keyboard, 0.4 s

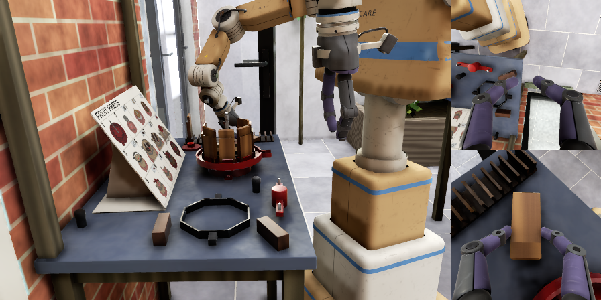R 41 396 1277, 41 82 39, 68 0 -73, 40, tips 0 -28 145, 0 28 146. L 173 165 573, 7 99 9, 8 8 -99, 22, tips 0 19 146, 0 -19 146. Base. Camera 441, -2 32 95, 100 5 0

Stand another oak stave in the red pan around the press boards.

R> a28 r49 w26 k2 e6 j19 x15
